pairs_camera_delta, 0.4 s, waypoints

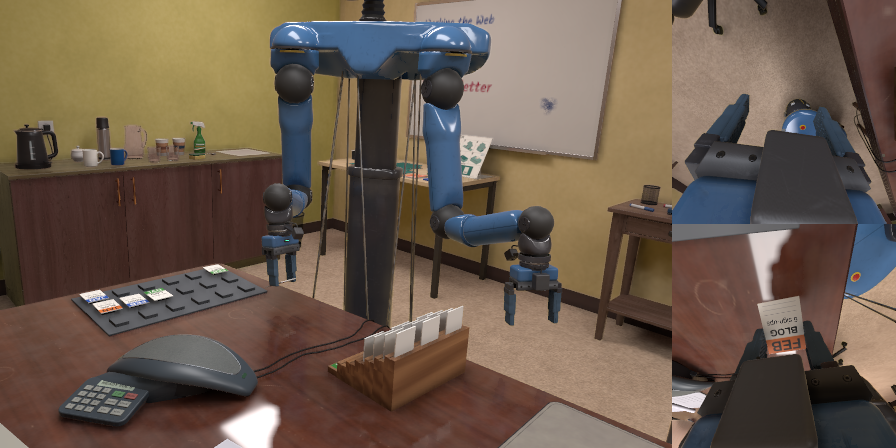R -145 150 1463, 5 99 10, 66 -11 74, 53. L 453 217 1248, 1 99 16, -99 3 -10, 94. Base. Camera 598, 3 -97 -25

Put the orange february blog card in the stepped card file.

R: position x=+114 y=+4 z=-92 rotation rx=-16.5 ry=+3.6 rz=-14.7 grip=-5 | L: position x=+0 y=+0 z=+0 | base forward=+0 left=+0 turn_left=+0.0
